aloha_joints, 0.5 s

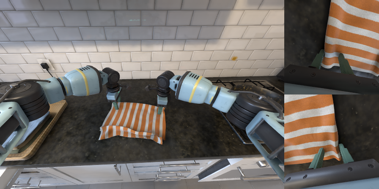R joints 93 20 -85 72 81 -86 -30, 553 -105 924, -3 4 -100, 99 -13 -3, 46. L joints 102 21 -100 63 94 -78 -56, 588 152 924, -3 -3 -100, -99 14 2, 43. Torso joints 481. Base. Head 0 42. Camera 142 0 1410, 74 0 -67, 0 -100 0
[1.779, 0.359, -1.749, 1.104, 1.649, -1.360, -0.976, 0.40, 1.630, 0.346, -1.490, 1.260, 1.419, -1.502, -0.531, 0.42, 0.481, 0.000, 0.000, 0.000, 0.001, 0.732]

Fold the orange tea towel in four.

[1.778, 0.351, -1.747, 1.085, 1.651, -1.364, -0.979, 0.31, 1.628, 0.345, -1.490, 1.252, 1.418, -1.500, -0.542, 0.33, 0.481, 0.000, 0.000, 0.000, 0.001, 0.731]
